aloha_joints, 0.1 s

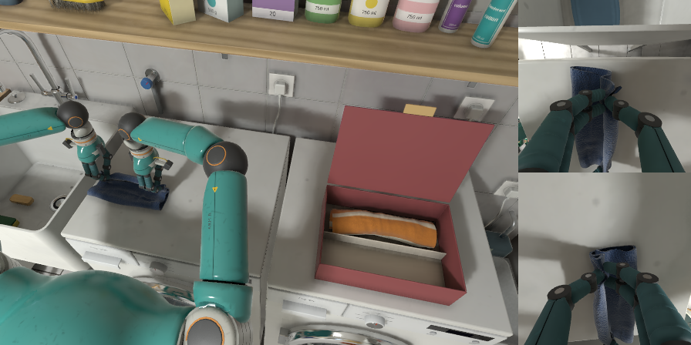R joints 137 23 -95 73 -64 80 77, 493 107 54, -2 0 -100, -100 6 2, 0, tips 0 -8 145, 12 5 145, -12 5 146. L joints 124 84 -91 106 -75 85 44, 500 283 55, -2 1 -100, 100 -6 -2, 0, tips 0 9 146, 12 -6 146, -12 -6 146. Torso joints 373. Base. Camera -37 -333 835, 63 14 -76, 21 -98 0
[2.160, 1.460, -1.584, 1.845, -1.303, 1.476, 0.766, 0.00, 0.000, 0.009, 0.146, 0.012, -0.006, 0.146, -0.012, -0.006, 0.146, 2.397, 0.409, -1.651, 1.269, -1.124, 1.391, 1.350, 0.00, 0.000, -0.008, 0.145, 0.012, 0.005, 0.145, -0.012, 0.005, 0.146, 0.373, 0.000, 0.000, 0.000]

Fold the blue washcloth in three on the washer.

[2.155, 1.472, -1.584, 1.867, -1.304, 1.471, 0.775, 0.00, 0.000, -0.024, 0.123, 0.012, 0.018, 0.132, -0.012, 0.017, 0.132, 2.396, 0.411, -1.652, 1.290, -1.125, 1.383, 1.366, 0.00, 0.000, 0.023, 0.125, 0.012, -0.016, 0.133, -0.012, -0.018, 0.132, 0.373, 0.000, 0.000, 0.000]
